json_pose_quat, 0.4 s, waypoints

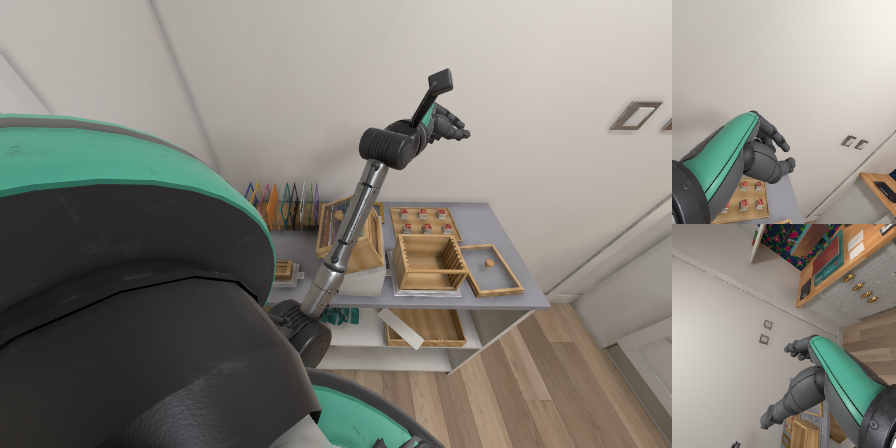R 417 -383 556, 52 86 3, 82 -48 -32, 96, tips 15 -12 123, 21 106 124, 4 106 125, -13 107 122, -28 104 102. L 566 217 445, 78 -52 -35, -60 -78 -19, 3, tips 15 -32 124, 16 -58 124, 6 -44 74, -10 -40 66, -21 -39 59. Base. Head 45 46. Camera 57 56 669, 49 49 -72, 71 -71 0
{"right": {"position": [0.417, -0.383, 0.556], "rotation": [0.448, -0.653, -0.241, -0.561], "gripper": 0.096, "thumb": [0.015, -0.012, 0.123], "index": [0.021, 0.106, 0.124], "middle": [0.004, 0.106, 0.125], "ring": [-0.013, 0.107, 0.122], "little": [-0.028, 0.104, 0.102]}, "left": {"position": [0.566, 0.217, 0.445], "rotation": [0.109, 0.757, -0.316, 0.561], "gripper": 0.003, "thumb": [0.015, -0.032, 0.124], "index": [0.016, -0.058, 0.124], "middle": [0.006, -0.044, 0.074], "ring": [-0.010, -0.040, 0.066], "little": [-0.021, -0.039, 0.059]}, "base": [0.000, 0.000, 0.000], "head": [0.786, 0.809]}

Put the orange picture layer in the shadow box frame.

{"left": {"position": [0.582, 0.282, 0.358], "rotation": [0.009, 0.802, -0.464, 0.375], "thumb": [0.015, -0.033, 0.124], "index": [0.016, -0.060, 0.125], "middle": [0.007, -0.044, 0.075], "little": [-0.021, -0.039, 0.060]}, "head": [0.785, 0.808]}
